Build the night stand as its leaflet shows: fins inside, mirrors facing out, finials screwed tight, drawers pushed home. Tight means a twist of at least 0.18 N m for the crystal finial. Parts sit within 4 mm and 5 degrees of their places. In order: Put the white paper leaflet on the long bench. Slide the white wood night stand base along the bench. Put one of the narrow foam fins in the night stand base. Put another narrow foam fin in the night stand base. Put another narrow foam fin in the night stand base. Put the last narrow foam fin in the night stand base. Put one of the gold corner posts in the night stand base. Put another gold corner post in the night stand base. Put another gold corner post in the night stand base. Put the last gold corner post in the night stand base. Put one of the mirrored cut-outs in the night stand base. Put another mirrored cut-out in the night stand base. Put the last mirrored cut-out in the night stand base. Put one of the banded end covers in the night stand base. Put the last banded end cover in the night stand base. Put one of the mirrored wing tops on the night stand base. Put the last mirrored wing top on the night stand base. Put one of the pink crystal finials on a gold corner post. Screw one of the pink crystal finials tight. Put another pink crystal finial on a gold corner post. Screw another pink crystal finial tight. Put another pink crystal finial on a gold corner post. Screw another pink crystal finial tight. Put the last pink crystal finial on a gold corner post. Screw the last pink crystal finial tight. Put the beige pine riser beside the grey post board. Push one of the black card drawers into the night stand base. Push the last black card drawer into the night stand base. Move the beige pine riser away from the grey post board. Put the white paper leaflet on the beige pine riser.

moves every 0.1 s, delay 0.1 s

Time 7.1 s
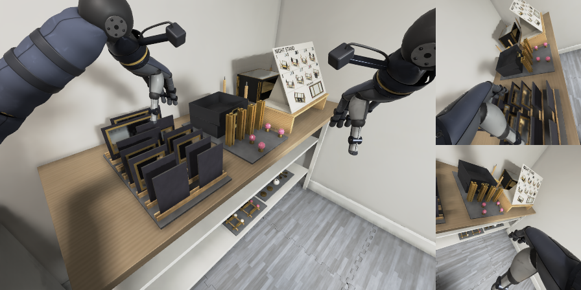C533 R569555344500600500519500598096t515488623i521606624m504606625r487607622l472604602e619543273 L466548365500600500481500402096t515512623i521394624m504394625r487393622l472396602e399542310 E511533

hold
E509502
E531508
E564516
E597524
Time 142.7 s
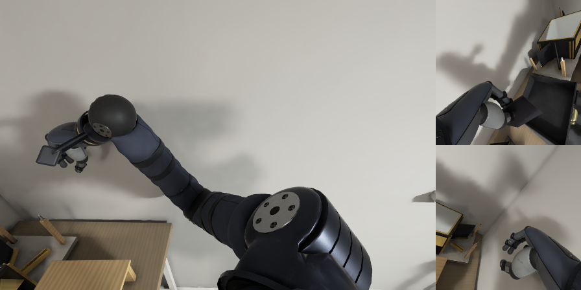C536 R416577336468594512412466533018t515530624i524563625m507563626r490540566l479539560e488610332 L363593141500600500586500450000t515462624i524446626m506446625r490457556l478459551e451577104 E440536

E508500
E531502
E564505
E597507
E623509
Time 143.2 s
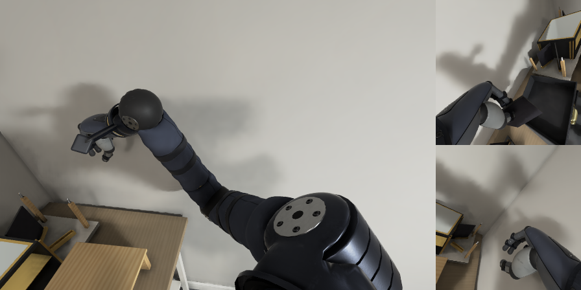C536 R433576348470594517418466546018t515530624i524563625m507563626r490540566l479539560e505610333 L351593164500600500577500437000t515462624i524446626m506446625r490457556l478459551e432577113 E449537

E638510
Lt502490497 E639511
E626510
E601508
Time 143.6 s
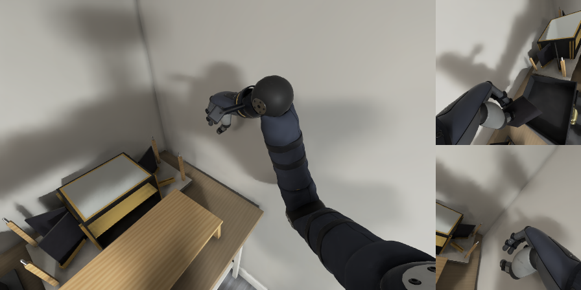C539 R509575365484594530457466583018t515530624i524563625m507563626r490540566l479539560e560609314 L339592255500600500531500405000t515462624i524446626m506446625r490457556l478459551e380576169 E482539

E566505
hold
hold
hold
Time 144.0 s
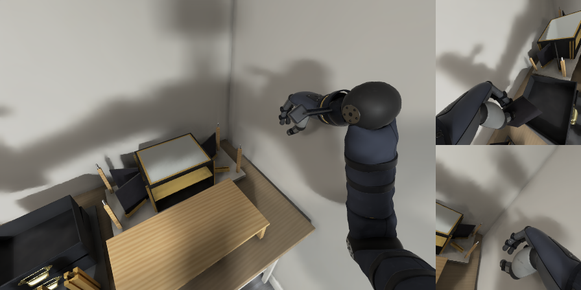C540 R547575357493594534482466592018t515530624i524563625m507563626r490540566l479539560e582608293 L353591300500600500502500400000t515462624i524446626m506446625r490457556l478459551e368576206 E499540

hold
hold
hold
L506493501
L513486502
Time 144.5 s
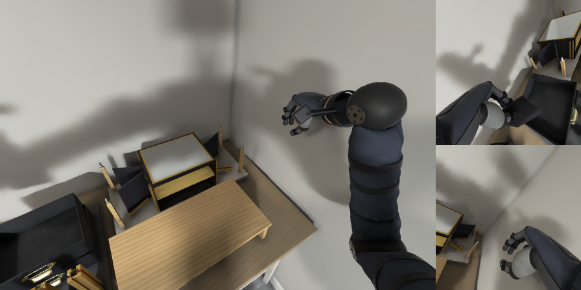C540 R548575357494594534483466592018t515530624i524563625m507563626r490540566l479539560e583608293 L354591301500600500502500400000t515462624i524446626m506446625r490457556l478459551e368576207 E499540

L528482504
L542483507
L552484510500499500500e495493512
L557487511e493492517
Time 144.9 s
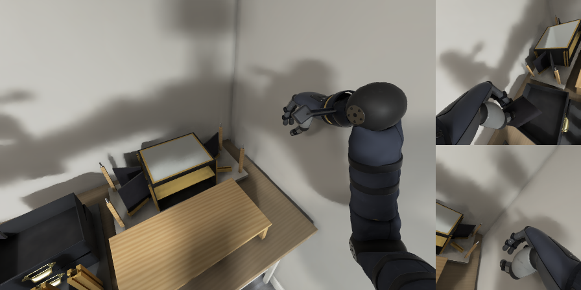C540 R548575357494594534483466592018t515530624i524563625m507563626r490540566l479539560e583608293 L371583304500600500502500400000t515462624i524446626m506446625r490457556l478459551e366573210 E499540

L559490513e492486522
L560492514e491480527
L560493515500499499500e491474532
L560495516e492472539
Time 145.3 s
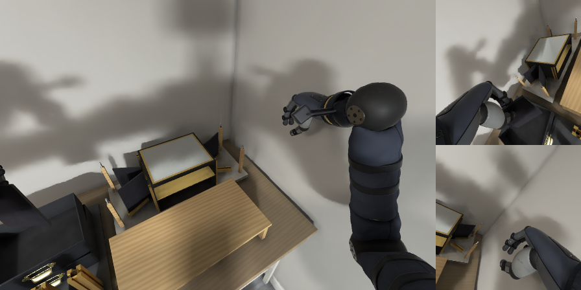C540 R548575357494594534483466592018t515530624i524563625m507563626r490540566l479539560e583608293 L393580309499600500503500400000t515462624i524446626m506446625r490457556l478459551e363567218 E499540

L559495519
L558495521500499500500
L557497524
L557497526
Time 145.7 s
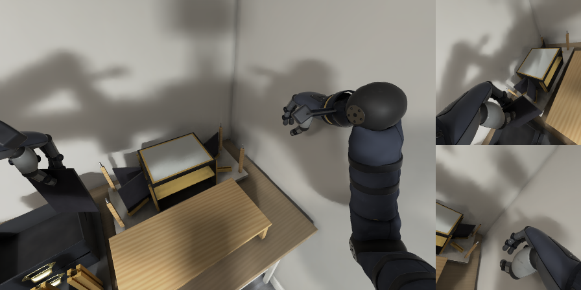C540 R548575357494594534483466592018t515530624i524563625m507563626r490540566l479539560e583608293 L422578319499600500504500400000t515462624i524446626m506446625r490457556l478459551e362549245 E499540

L555498528e520461561
L553498530500499499500
L551498534
L550500537501499500500
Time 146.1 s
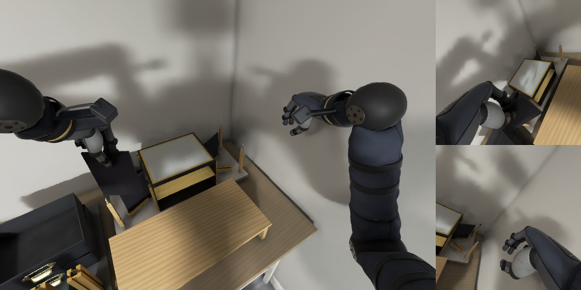C540 R548575357494594534483465592018t515530624i524563625m507563626r490540566l479539560e583608293 L445577332500600499505499400000t515462624i524446626m506446625r490457556l478459551e373534271 E499540

L548501539
L546501541e543485545
L544501543e545489540
L542501545501499499500e545494536
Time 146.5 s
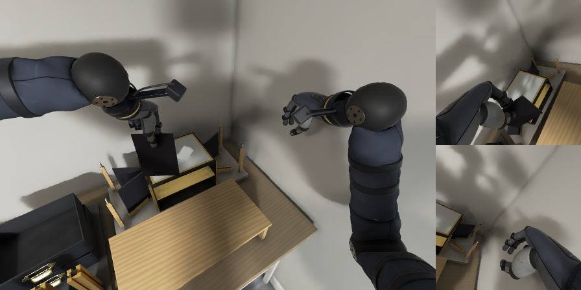C540 R548575357494594534483466592018t515530624i524563625m507563626r490540566l479539560e582608293 L465578350499600499506499400000t515462624i524446626m506446625r490457556l478459551e392527292 E499540

L539502547e546499533
L538503549501499500500
L536505550
L535505551
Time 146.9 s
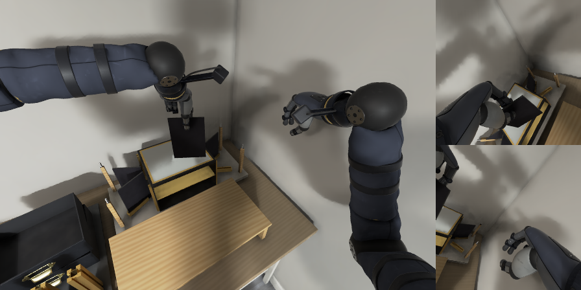C540 R548575357494594534483466592018t515530624i524563625m507563626r490540566l479539560e582608293 L482579370500600499507499400000t515462624i524446626m506446625r490457556l478459551e413528305 E499540

L533507551501499500500
L532509551e556514517
L530513549e558517513
L526517545
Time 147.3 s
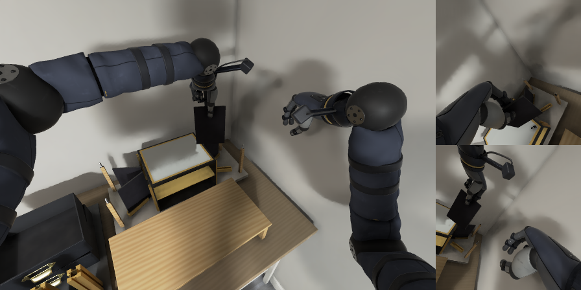C540 R548575357494594534483466592018t515530624i524563625m507563626r490540566l479539560e582608293 L497583391500600498508498400000t515462624i524446626m506446625r490457556l478459551e438535313 E499540

L516528530502499500500m500503499
L505537514
L498542505
L496543502
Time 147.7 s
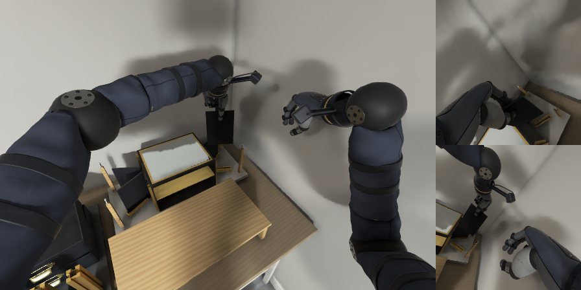C540 R548575357494594534483466592018t515530624i524563625m507563626r490540566l479539560e582608293 L502598399500600499509500400001t515461624i524446626m506445626r490457556l478459551e448546315 E499540

L497544500e498520502
L499544500e501518501
L500544500
L500542500
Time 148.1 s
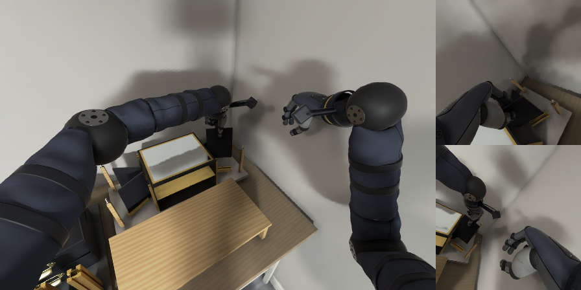C540 R548575357493594534483466592018t515530624i524563625m507563626r490540566l479539560e582608293 L501617399500600500509500400001t515461624i524446626m506445626r490457556l478459551e449555316 E499540

L499535500e504525499
L500525499e501523498
L500514499e499515498
hold
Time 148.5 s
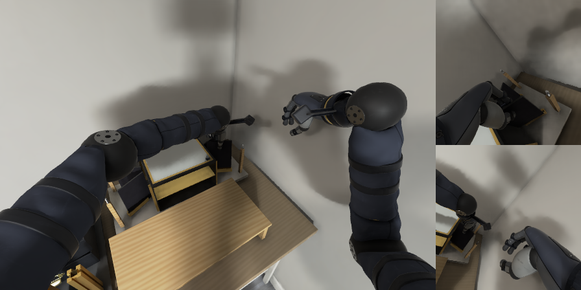C540 R548575357494594534483466592018t515530624i524563625m507563626r490540566l479539560e583608293 L502629399500600500509500400001t515461624i524446626m506445626r490457556l478459551e450563316 E499540

hold
hold
L498501500503499498500
L497503500505498497500
L497505500504498497500
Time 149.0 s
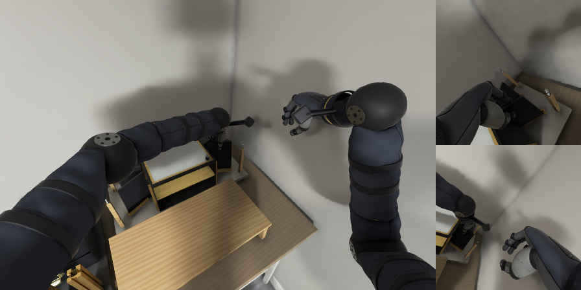C540 R548575357493594534483466592018t515530624i524563625m507563626r490540566l479539560e582608293 L501629400501600503510503401001t515461624i524446626m506445626r490457556l478459551e447564316 E499540

L499506499
L500506499501499500500
L501505500501500501500
L502506500500500503500
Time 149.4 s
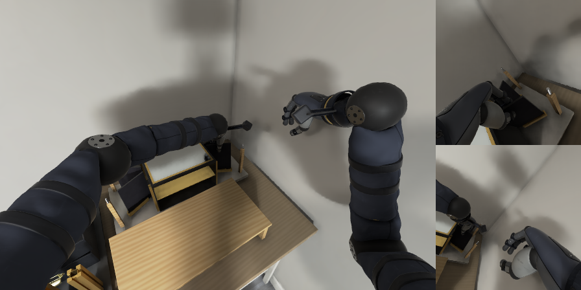C540 R548575357494594534483466592018t515530624i524563625m507563626r490540566l479539560e582608293 L501632399503600506512506401001t515461624i524446626m506445626r490457556l478459551e447566315 E499540

L503507500499500504500
L503508500500500503500i499505498m499505498e511509499
L502508500500500502500e505510497
hold
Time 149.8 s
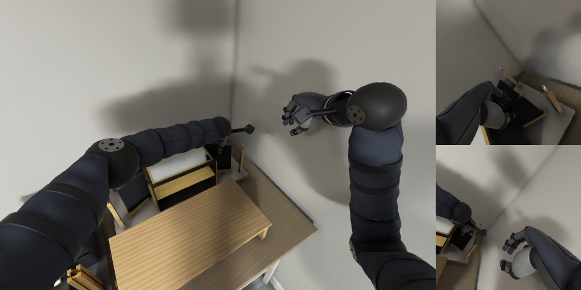C540 R548575357494594534483466592018t515530624i524563625m507563626r490540566l479539560e582608293 L501635400498600506511506401000t515461624i524446626m506446626r490457556l478459551e451569315 E499540

L500501500
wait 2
Lt501492498i499504499m500503499
Lt500497499i500501499m500501499
Lt500501500i500499500m500499500
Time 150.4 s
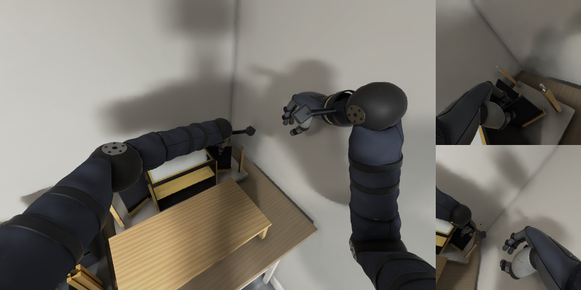C540 R548575357494594534483466592018t515530624i524563625m507563626r490540566l479539560e582608293 L502635400498600506511506401003t515463625i524445626m506445626r490457556l478459551e451569315 E499540

Lt500502500i500498500m500498500
Lt500503500i500497500m500497500
Lt500504500i500496500m500496500
Lt500505500i500493500m500493500r500502504l500500503
Lt500504500l500501503
Lm500497500r500502507l501502505
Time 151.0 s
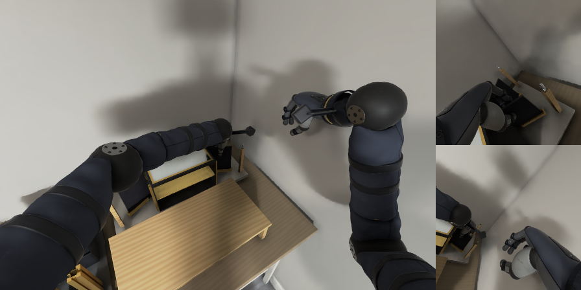C540 R548575357494594534483466592018t515530624i524563625m507563626r490540566l479539560e582608293 L502636400498600505511506401014t515467625i524439626m506438626r490458558l478459552e451569315 E499540

Lr500501504l501501503
L500499500r500500504
L500492500r500500502l500500502
L500484500r500500502e495498501
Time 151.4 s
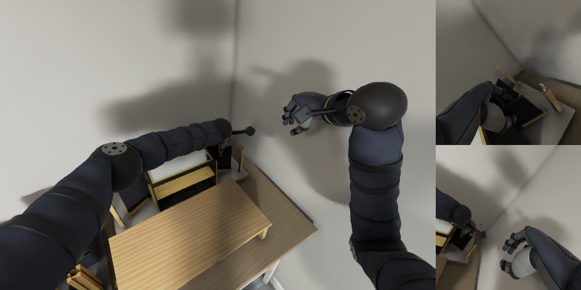C540 R548575357494594534483466592018t515530624i524563625m507563626r490540566l479539560e582608293 L502635400498600505511506401017t515469625i524437626m506437626r490459563l479460556e451569315 E499540

L500475500r500500502l500500502e494494502
L499472499
L500473499r500501501l501500501
L500480500
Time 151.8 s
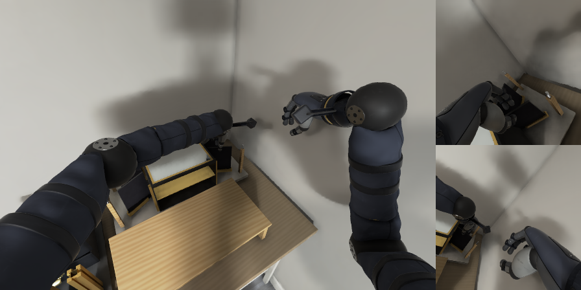C540 R548575357493594534483466592018t515530624i524563625m507563626r490540566l479539560e582608293 L502625400498600506511506401017t515469625i524437626m506437626r490459566l478460558e448565316 E499540

L500489500l500501501
L500496500
hold
hold
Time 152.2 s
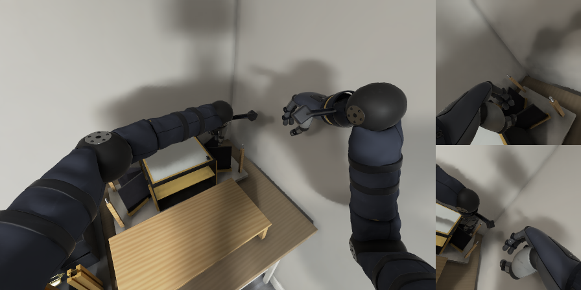C540 R548575357494594534483466592018t515530624i524563625m507563626r490540566l479539560e582608293 L502621400498600505511506401017t515469625i524437626m506437626r490460566l478461559e448563316 E499540

L500491500
L500482500
L500471500
L500464499
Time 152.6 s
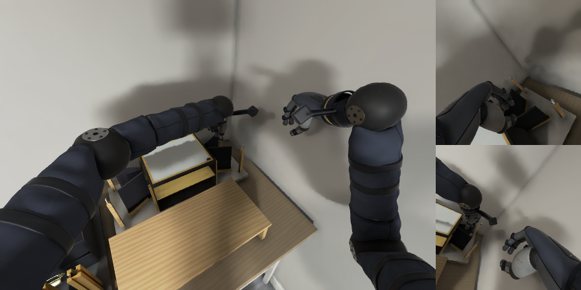C540 R548575357494594534483466592018t515530624i524563625m507563626r490540566l479539560e582608293 L502616400498600505511506401017t515469625i524437626m506437626r490460566l478461559e447562316 E499540

L499467499
L499477500
L500488500
hold
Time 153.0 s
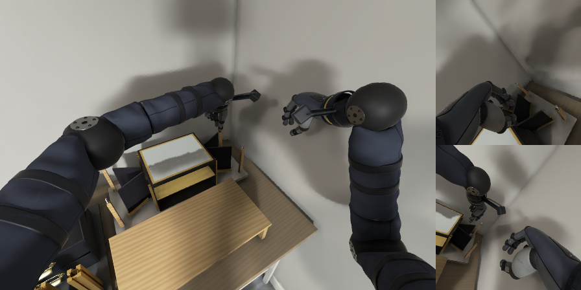C540 R548575357494594534483466592018t515530624i524563625m507563626r490540566l479539560e582608293 L502603400498600506511506401017t515469625i524437626m506437626r490460566l478461559e446555316 E499540

hold
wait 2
B500500505
B500500513
B500500523
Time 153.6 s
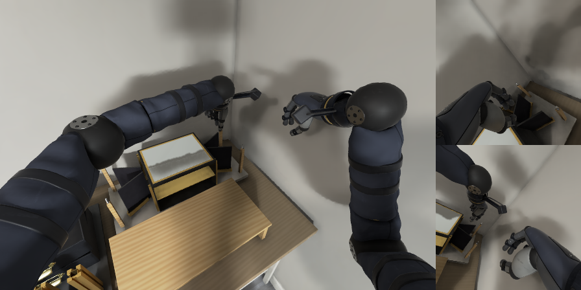C540 R548575357493594534483466592018t515530624i524563625m507563626r490540566l479539560e582608293 L502603399498600506511506401017t515469625i524437626m506437626r490460566l478461559e445555316 E499540

R498500500 L497500500 B500500532
B500500541
R498500500 B500500550
R498499500 L499500500 B500500557
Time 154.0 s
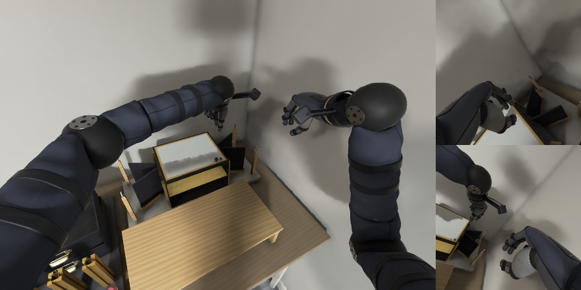C540 R548575357493594534483466592018t515530624i524563625m507563626r490540566l479539560e582608293 L501603399498600505511506401017t515469625i524437626m506437626r490460566l478461559e446555316 E499540

B500500563
L498500500 B500500569
R499500500 Le500496500 B500500574
B500500578
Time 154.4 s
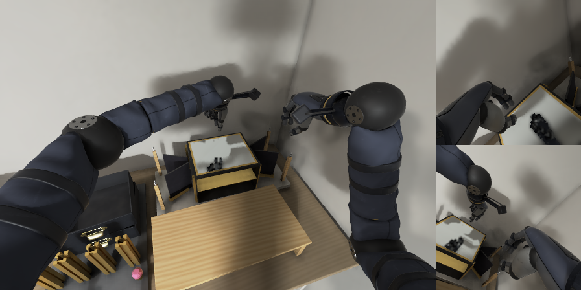C540 R548575357493594534483466592018t515530624i524563625m507563626r490540566l479539560e580608295 L501603400498600505511506401017t515469625i524437626m506437626r490460566l478461559e443555314 E499540

B500500580
B500500582
B500500583
L499499499 B500500582
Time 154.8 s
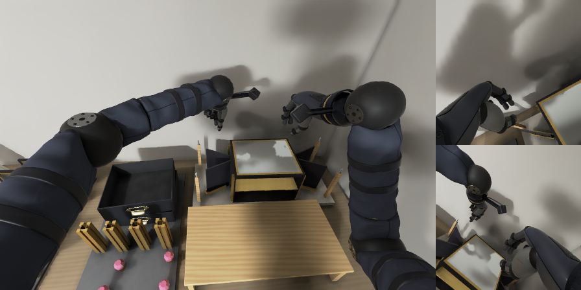C540 R548575357494594534483466592018t515530624i524563625m507563626r490540566l479539560e582608293 L501603400498600505511506401017t515469625i524437626m506437626r490460566l478461559e446554316 E499540

B500500580
B500500578
B500500574
B500500569
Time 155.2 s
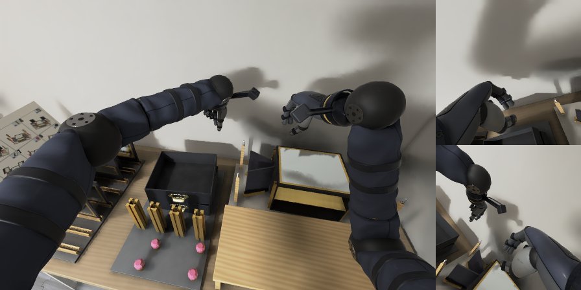C540 R548575357494594534483466592018t515530624i524563625m507563626r490540566l479539560e580608295 L501603399498600505511506401017t515469625i524437626m506437626r490460566l478461559e443554315 E499540

B500500563
L502500500 B500500556
B500500548
B500500540
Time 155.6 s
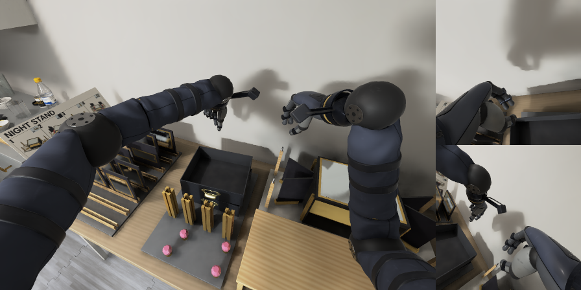C540 R548575357494594534483466592018t515530624i524563625m507563626r490540566l479539560e581608294 L501603400498600505511506401017t515469625i524437626m506437626r490460566l478461559e445554315 E499540

R502500499 L501499499 B500500531
L501499499 B500500522
B500500513
R502500499 L502500500
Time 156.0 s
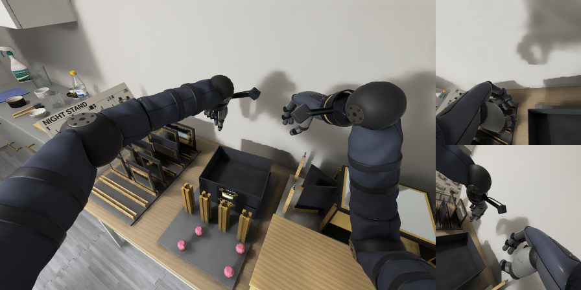C540 R548575357494594534483466592018t515530624i524563625m507563626r490540566l479539560e582608293 L501603400498600505511506401017t515469625i524437626m506437626r490460566l478461559e446554316 E499540

hold
hold
hold
hold
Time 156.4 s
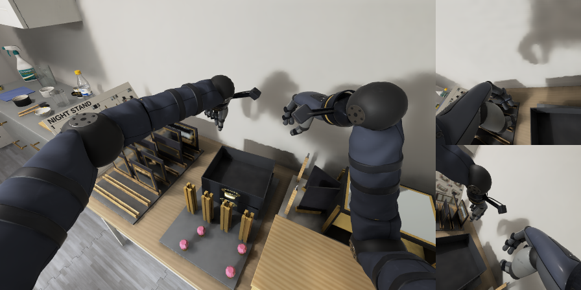C540 R548575357493594534483466592018t515530624i524563625m507563626r490540566l479539560e582608293 L501603400498600505511506401017t515469625i524437626m506437626r490460566l478461559e446554316 E499540

R501493496499498500500t500498500i500502500m500503500
R503486490498495500500t500489500i500511500m500511500e512487506
R507482479497492499500t500488500i500512500m500512500e530479502
R511484467496489498500e544474495
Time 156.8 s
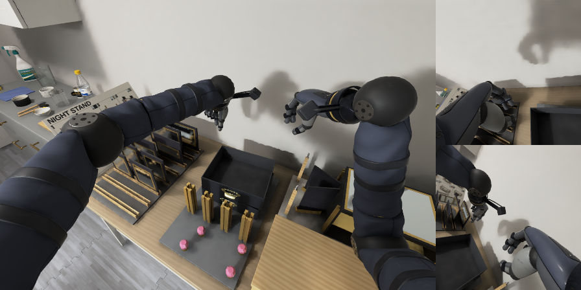C540 R549571354492595532478467592031t515524624i524570626m507570626r490540566l479539560e589603294 L502603400498600505511506401017t515469625i524437626m506437626r490460566l478461559e446554316 E499540

R512487454495485498500e554474484
R511493445493482498500e557472474
R501502444491478496500e551475470
R489511449490475495500e541478472
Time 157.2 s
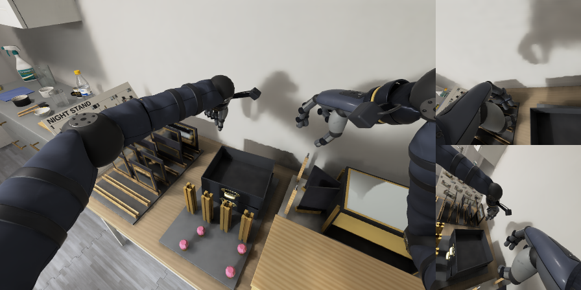C540 R553567334490597522457476587043t515518624i524575625m507576626r490540566l479539560e611592285 L501603400498600505511506401017t515469625i524437626m506437626r490460566l478461559e446554316 E499540

R472523466491475495500e521485485
R459533485492477495500e497500504
R454539500493481495500
R456542508495484496500
